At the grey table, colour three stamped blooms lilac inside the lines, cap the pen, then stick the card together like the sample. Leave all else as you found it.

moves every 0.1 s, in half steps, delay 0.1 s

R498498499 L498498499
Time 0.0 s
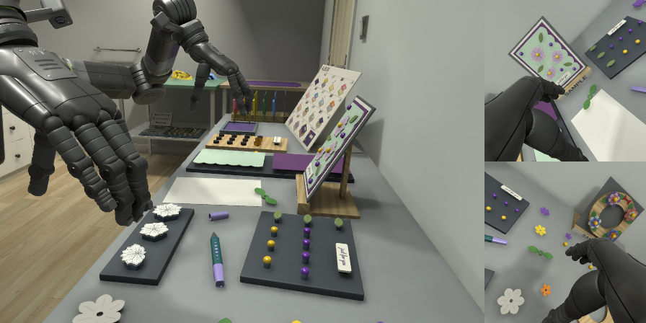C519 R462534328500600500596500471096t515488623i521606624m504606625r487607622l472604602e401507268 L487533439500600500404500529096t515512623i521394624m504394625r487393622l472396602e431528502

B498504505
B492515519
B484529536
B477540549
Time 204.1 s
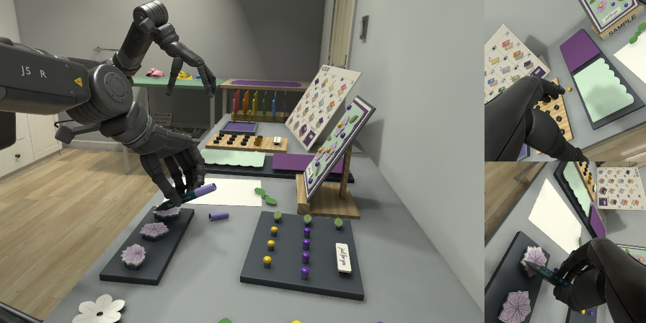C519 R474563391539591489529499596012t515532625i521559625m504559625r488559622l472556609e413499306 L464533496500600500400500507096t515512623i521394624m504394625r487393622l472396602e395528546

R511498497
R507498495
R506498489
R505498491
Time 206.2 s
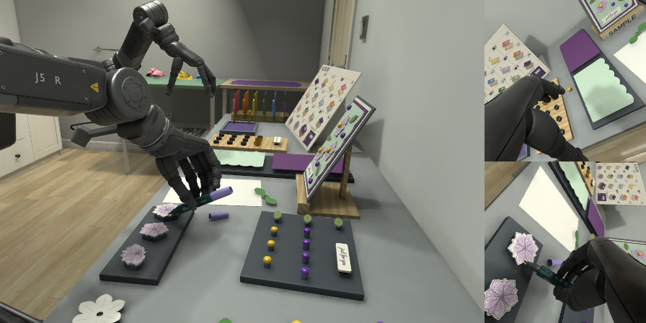C519 R481563389539591489529499596012t515532625i521559625m504559625r488559622l472556609e414500308 L464533496500600500400500507096t515512623i521394624m504394625r487393622l472396602e395528546

hold
R500498500
R502498501
R505498503
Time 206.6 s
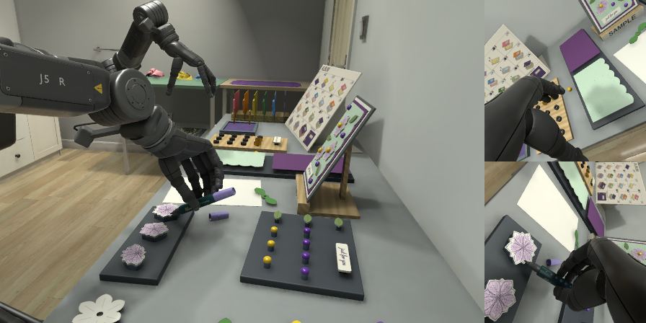C519 R482564389539591489529499596012t515532625i521559625m504559625r488559622l472556609e415500308 L464533496500600500400500507096t515512623i521394624m504394625r487393622l472396602e395528546

R510498503
R511498501
R507498504
R501496507e506494510
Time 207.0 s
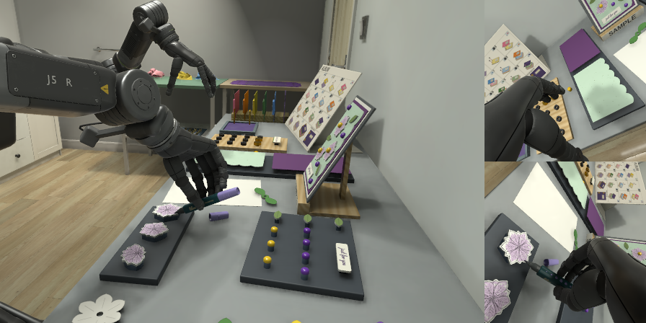C519 R484564390539591489529499596012t515532625i521559625m504559625r488559622l472556609e416501310 L464533496500600500400500507096t515512623i521394624m504394625r487393622l472396602e395528546

R495496509e506494510
R494496511e506494510
R498500508
R505498507
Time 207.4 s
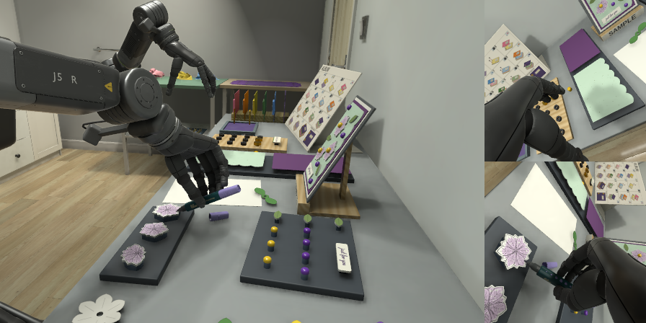C519 R484564392539591489529499596012t515532625i521559625m504559625r488559622l472556609e417500311 L464533496500600500400500507096t515512623i521394624m504394625r487393622l472396602e395528546

R501498507
R494498508
R493498510
R500498509
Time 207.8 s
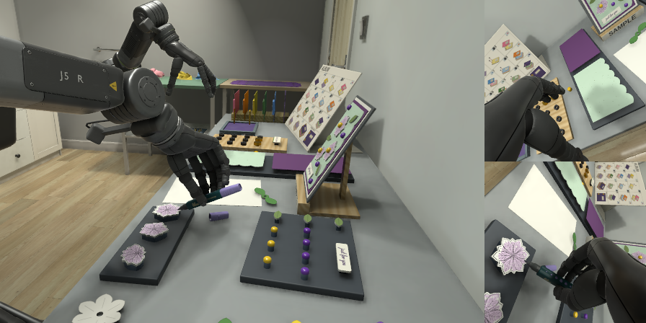C519 R484564394539591489529499596012t515532625i521559625m504559625r488559622l472556609e418500313 L464533496500600500400500507096t515512623i521394624m504394625r487393622l472396602e395528546

R504498509
R504498509
R496498507
R487498504
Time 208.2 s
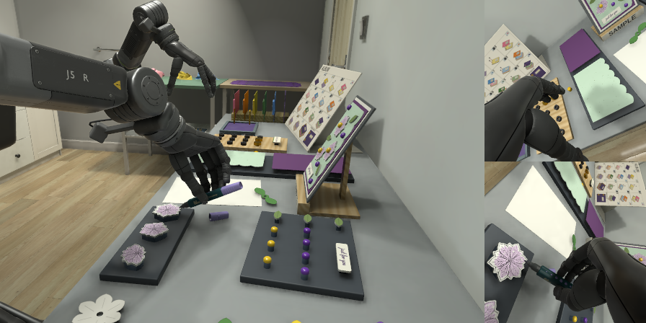C519 R485564396539591489529499596012t515532625i521559625m504559625r488559622l472556609e419500314 L464533496500600500400500507096t515512623i521394624m504394625r487393622l472396602e395528546

R485498503
R487498503
R489498503
R491498504
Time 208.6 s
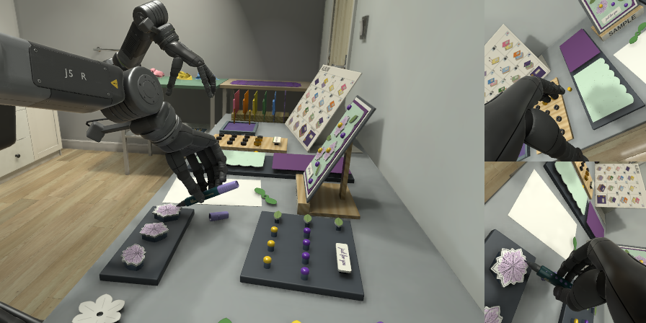C519 R482564397539591489529499596012t515532625i521559625m504559625r488559622l472556609e419499314 L464533496500600500400500507096t515512623i521394624m504394625r487393622l472396602e395528546

R489498503
R487498503
R488498505
R491498509
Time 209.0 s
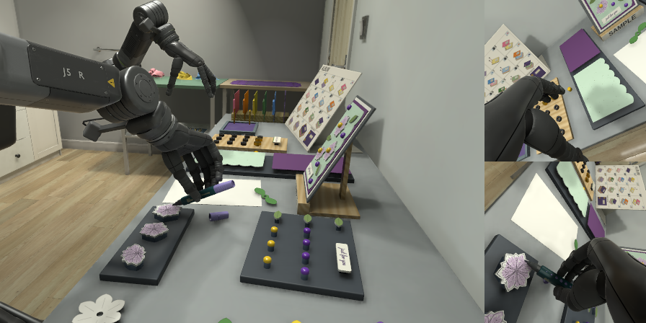C519 R481564398539591489529499596012t515532625i521559625m504559625r488559622l472556609e419499314 L464533496500600500400500507096t515512623i521394624m504394625r487393622l472396602e395528546

R492498507
R489498499
R488498492e494492495
R490496488t501504499m500499499
